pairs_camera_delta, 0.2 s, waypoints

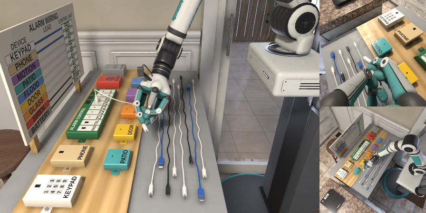R -47 44 783, -31 92 -23, -13 20 97, 14, tips 0 31 88, 4 -4 142, -1 -7 126, -6 3 142, 17 5 105. Base. Camera 1377, -1 -87 -49

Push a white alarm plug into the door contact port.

position x=-7 y=-20 z=-4 rotation rx=+4.4 ry=-16.3 rz=+7.4 grip=+5 thumb thumb_x=+0 thumb_y=-4 thumb_z=+12 index index_x=-11 index_y=+7 index_z=-9 middle middle_x=-9 middle_y=-6 middle_z=-14 ring ring_x=+10 ring_y=-9 ring_z=-9 little little_x=+4 little_y=+2 little_z=-11 | base forward=+0 left=+0 turn_left=+0.0
